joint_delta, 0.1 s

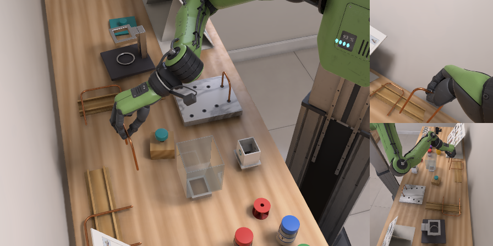R joints -21 54 132 -74 75, 419 -377 231, 27 -11 -96, 77 -57 28, 0, tips 16 42 124, 24 53 125, 6 51 125, -10 41 60. Torso joints 892. Base. Camera 879 164 1067, -52 -40 -76, -61 79 0

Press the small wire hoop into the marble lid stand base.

R487516507502521501t500503499i500499500m499499499r500500500 B492500493
